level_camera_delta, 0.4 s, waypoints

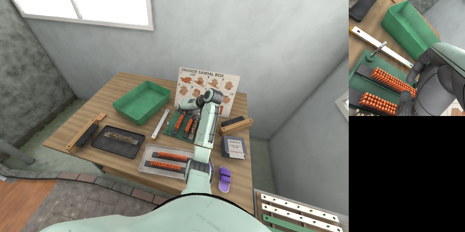R 80 650 584, 6 99 15, -84 -3 54, 8, tips 22 37 129, 24 76 131, 8 52 90, -13 48 80. Base. Head 28 48. Camera 784, 0 74 67, 100 0 0

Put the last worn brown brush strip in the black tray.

R562544513500478498501t500499500i500500500m500500500r500500500 B500500500
